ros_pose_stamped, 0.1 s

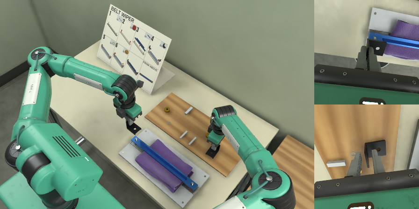R 654 -115 38, 0 0 -100, -100 -8 0, 24. L 450 186 144, 0 0 -100, 0 -100 0, 4. Base. Camera 20 -370 1131, 45 42 -79, 67 -74 -1
right_pose: {position: {x: 0.6545, y: -0.1155, z: 0.0376}, orientation: {x: 0.735, y: -0.679, z: 0.000, w: 0.001}}
right_gripper: {position: 0.0239}
left_pose: {position: {x: 0.4504, y: 0.1860, z: 0.1444}, orientation: {x: -1.000, y: 0.001, z: -0.002, w: 0.000}}
left_gripper: {position: 0.0035}
base: {forward: 0.0000, left: 0.0000, turn_left: 0.000}

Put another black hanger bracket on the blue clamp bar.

right_pose: {position: {x: 0.6540, y: -0.1148, z: 0.0378}, orientation: {x: 0.735, y: -0.678, z: 0.000, w: 0.002}}
right_gripper: {position: 0.0000}
left_pose: {position: {x: 0.4492, y: 0.1844, z: 0.1255}, orientation: {x: -1.000, y: 0.001, z: -0.002, w: 0.000}}
left_gripper: {position: 0.0000}
base: {forward: -0.0001, left: -0.0002, turn_left: 0.000}
